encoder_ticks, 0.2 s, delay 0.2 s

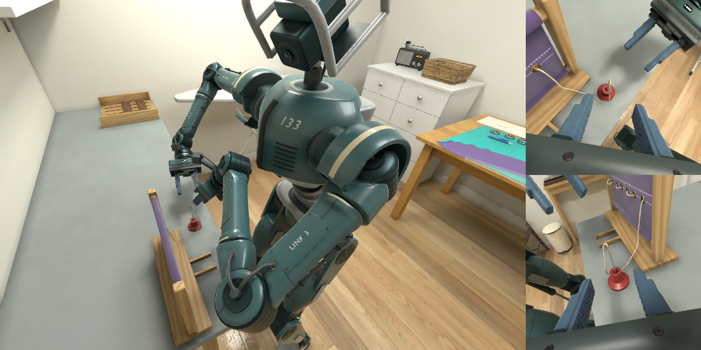R joints 82 89 -127 113 -13 41 -125, 303 -254 107, 19 88 -42, 98 -21 0, 50. L joints 64 12 -88 129 -141 78 50, 282 -119 177, 28 -55 -79, -89 -45 0, 50. Torso joints 439. Base. Camera 413 451 685, -40 -69 -60, -87 48 3
2976,3066,597,3333,1896,2516,625,50,2777,2180,1051,3512,442,2940,2617,50,439,0,0,2048

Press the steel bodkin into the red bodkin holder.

2976,3066,598,3333,1895,2516,626,50,2791,2181,1072,3539,469,2968,2628,50,439,0,0,2048
